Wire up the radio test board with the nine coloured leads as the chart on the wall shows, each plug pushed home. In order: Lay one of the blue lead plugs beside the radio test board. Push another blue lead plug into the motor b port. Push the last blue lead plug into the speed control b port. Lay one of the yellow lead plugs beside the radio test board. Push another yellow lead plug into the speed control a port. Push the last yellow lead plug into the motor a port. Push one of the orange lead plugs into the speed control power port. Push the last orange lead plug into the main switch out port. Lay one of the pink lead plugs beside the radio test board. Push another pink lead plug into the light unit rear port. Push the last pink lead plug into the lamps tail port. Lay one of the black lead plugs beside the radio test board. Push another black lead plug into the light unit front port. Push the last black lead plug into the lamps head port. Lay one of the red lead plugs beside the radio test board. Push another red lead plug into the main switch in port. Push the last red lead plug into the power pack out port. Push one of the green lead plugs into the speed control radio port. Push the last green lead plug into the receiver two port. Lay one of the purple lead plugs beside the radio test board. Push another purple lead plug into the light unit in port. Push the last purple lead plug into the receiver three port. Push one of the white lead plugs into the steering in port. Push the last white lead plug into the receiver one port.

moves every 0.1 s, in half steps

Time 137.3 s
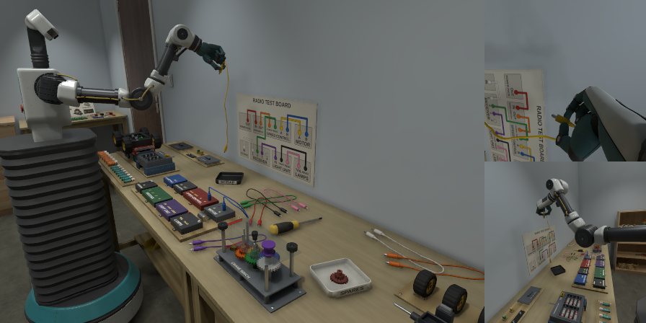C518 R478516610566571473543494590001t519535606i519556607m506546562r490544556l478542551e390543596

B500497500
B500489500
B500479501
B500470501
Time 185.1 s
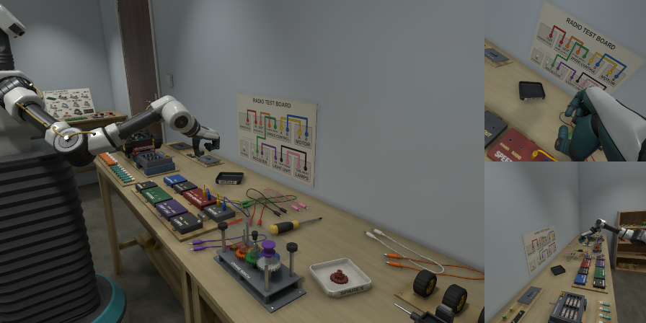C518 R464586529497595531574482565008t517530606i518563608m506543574r490540566l479539560e372565485

R475498526519518549500
R477496522514516542500
R483496515509510529500
R490496507505504515500
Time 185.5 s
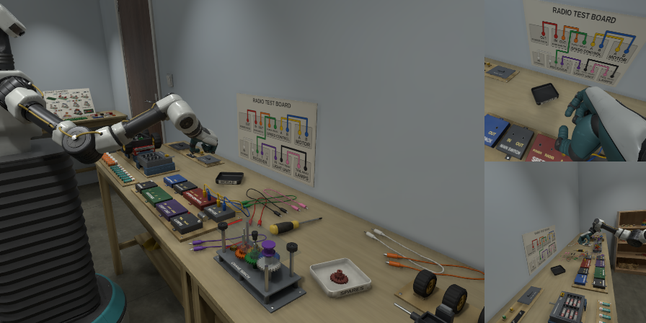C518 R459586533473587542584499555008t517530606i518563608m506543574r490540566l479539560e375565490

hold
hold
hold
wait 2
R496498500
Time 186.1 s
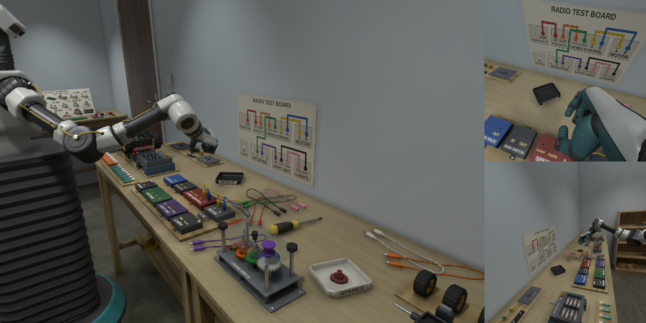C518 R459586534472586543584500555008t517530606i518563608m506543574r490540566l479539560e375564491

hold
R496498497
hold
hold
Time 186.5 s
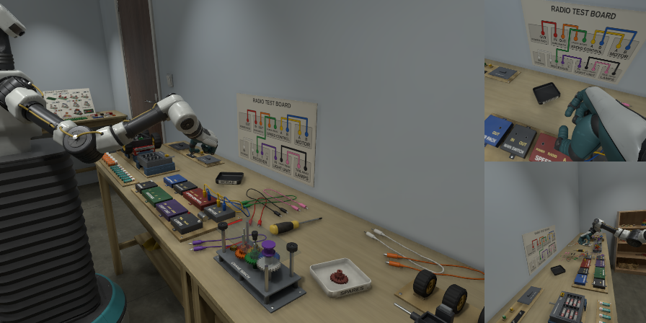C518 R459587533472586543584500555008t517530606i518563608m506543574r490540566l479539560e375565490

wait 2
B499498501
B499495502
R496496500 B498492503
B497489503
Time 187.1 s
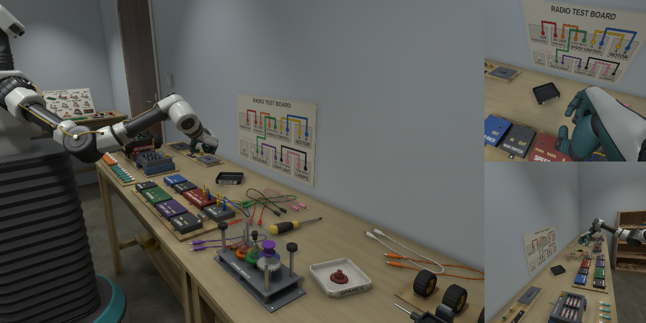C518 R460587533472586543583500555008t517530606i518563608m506543574r490540566l479539560e376564489

B496486504
B496484505
B495482506
B495479507
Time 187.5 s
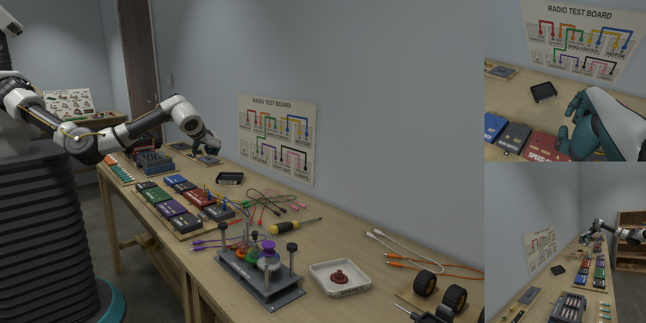C518 R462587528471586542583500556008t517530606i518563608m506543574r490540566l479539560e379564484

B494476508
B493474508
B492472509
B492470509
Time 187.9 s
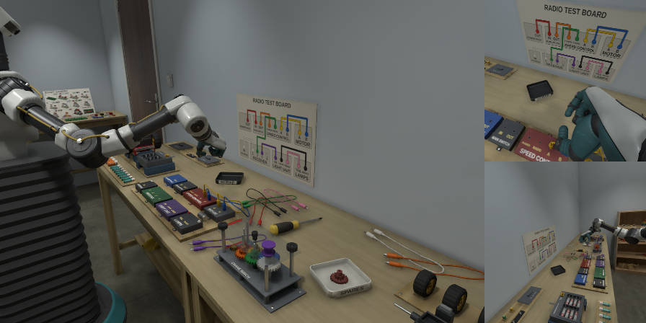C518 R467587523470586542581500558008t517530606i518563608m506543574r490540566l479539560e385564476

B492468510
B492466511
B491464512
B490462512
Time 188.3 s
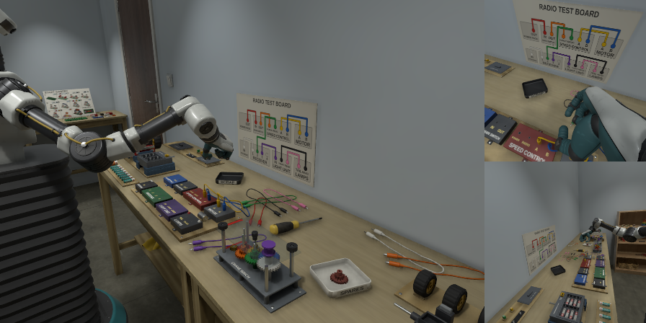C518 R473587515469586540579500561008t517530606i518563608m506543574r490540566l479539560e393565466

B490461513
B490459514
B489458514
B489456514
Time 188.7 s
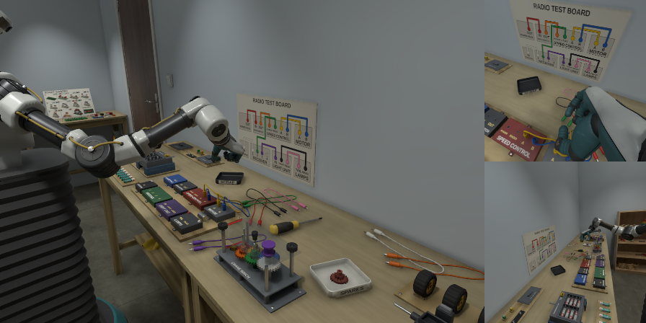C518 R481587506467586539577500564008t517530606i518563608m506543574r490540566l479539560e403565454

B489456514
B488454514
B488453515
B488452516
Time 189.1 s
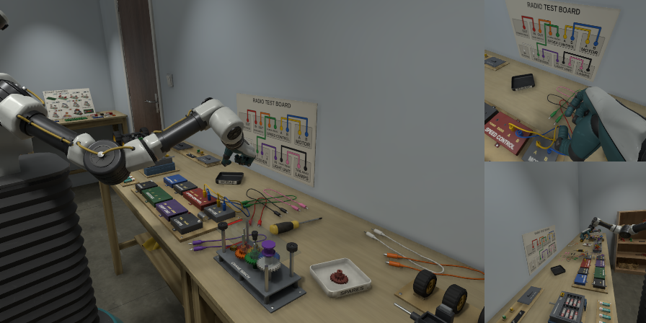C518 R490587496465586538574500567008t517530606i518563608m506543574r490540566l479539560e414565441

B488452516
B488452515
B488452515
B488452515
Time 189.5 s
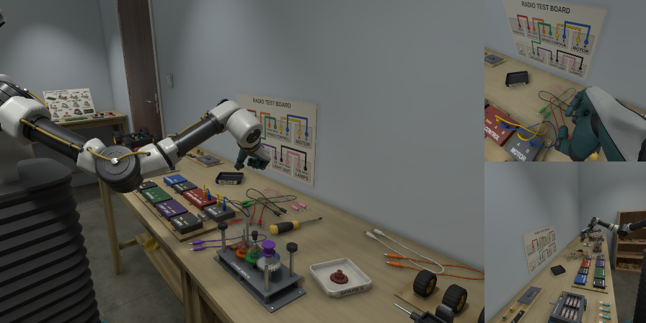C518 R501587486464586536571500571008t517530606i518563608m506543574r490540566l479539560e427565427

B488453515
B488452516
R497496499 B488453516
B488453515
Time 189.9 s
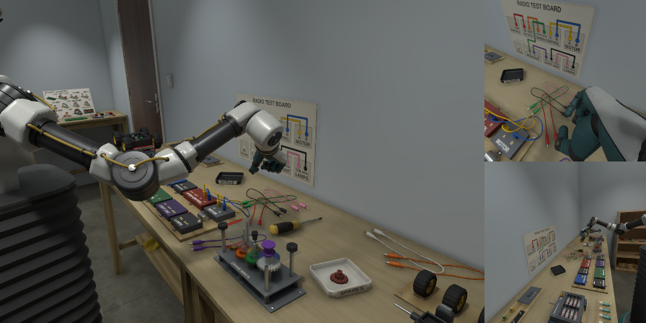C518 R511587477462586534567500574008t517530606i518563608m506543574r490540566l479539560e440565415

B489454514
B489456514
B489456515
B489457514
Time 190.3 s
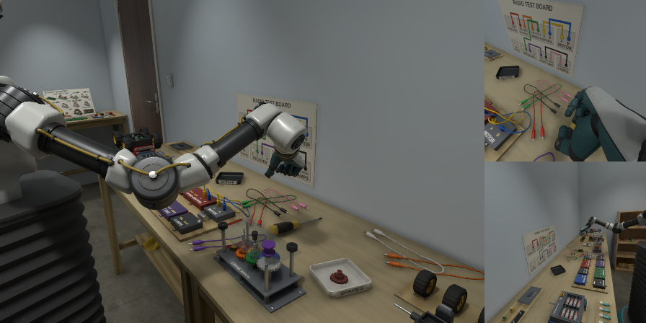C518 R521587469461586533564500577008t517530606i518563608m506543574r490540566l479539560e453565404

B489458513
B490460513
B490462513
B491464512
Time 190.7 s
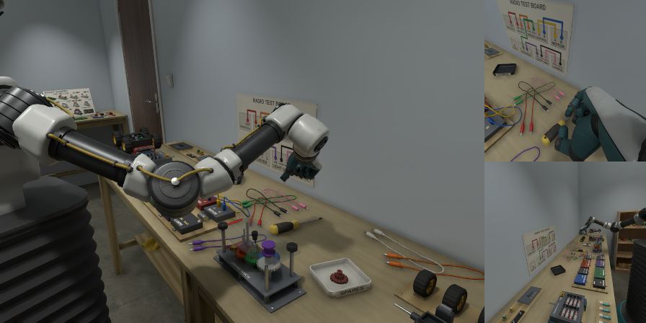C518 R531587462459586531561500579008t517530606i518563608m506543574r490540566l479539560e466565394

B491466511
B492467510
B492469510
B493471509
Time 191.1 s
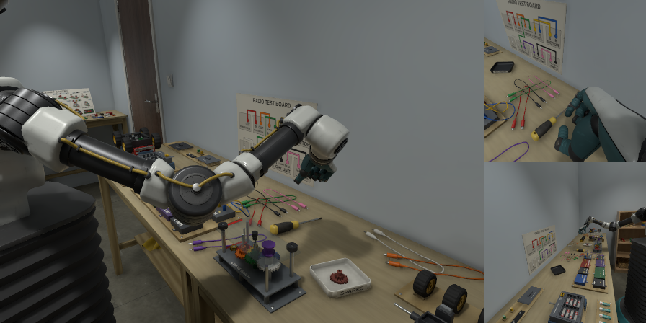C518 R538587457459586530559500581008t517530606i518563608m506543574r490540566l479539560e476565387

B493474509
B494476508
B494479507
B495481506
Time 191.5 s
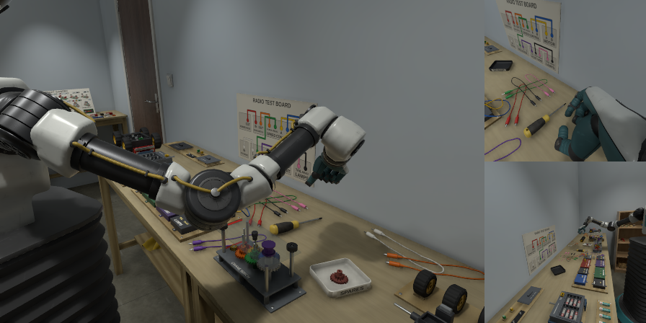C518 R545587453458586529557500582008t517530606i518563608m506543574r490540566l479539560e484565381

B496483505
B497486504
B497489504
B498492503
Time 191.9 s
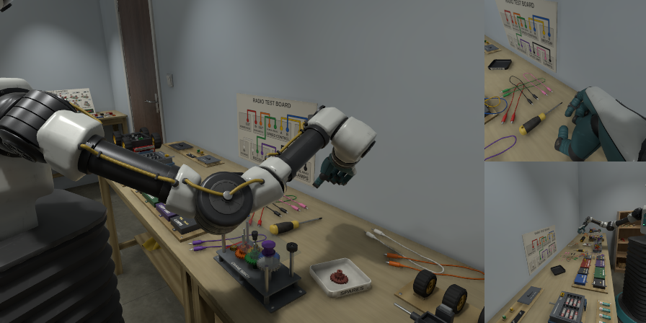C518 R549587450457586528556500583008t517530606i518563608m506543574r490540566l479539560e488565378

B498494502
hold
B499498501
B500495501
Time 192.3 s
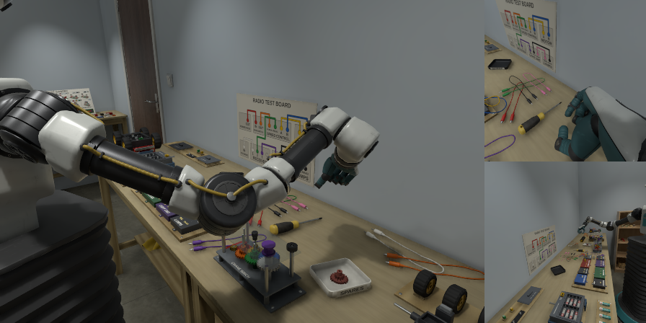C518 R550587450457586528555500583008t517530606i518563608m506543574r490540566l479539560e490565377

B499489503
B498483504
B496478506
B496473507
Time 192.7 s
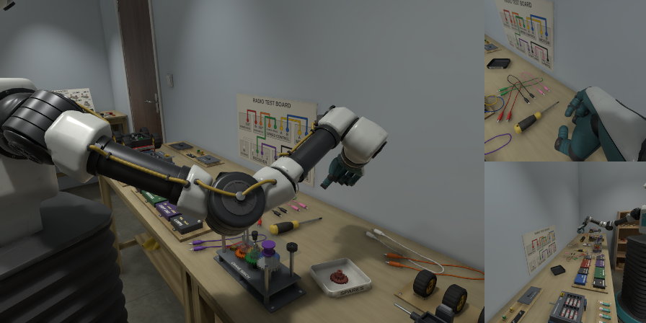C518 R554587448457586528554500584008t517530606i518563608m506543574r490540566l479539560e495564375

B495467509
B495464510
B494461511
B494458511
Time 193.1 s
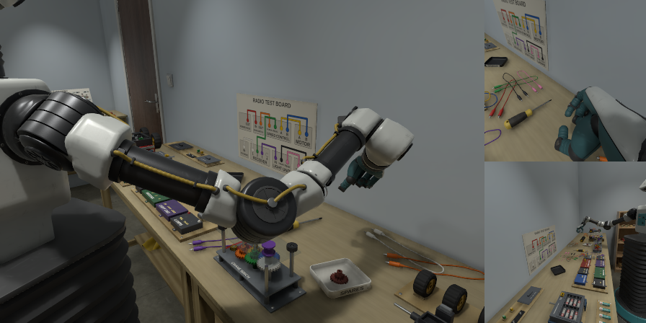C518 R564587443456586527552500585008t517530606i518563608m506543574r490540566l479539560e507564368

B494455511
B494454512
B493453513
B493453513
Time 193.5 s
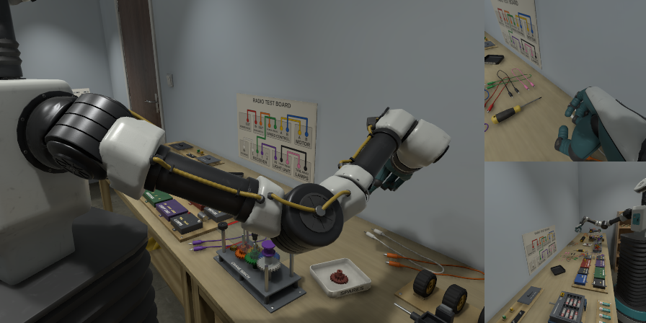C518 R578587437455586525549500587008t517530606i518563608m506543574r490540566l479539560e523564361

B494454512
B494455512
B494458511
B494460511
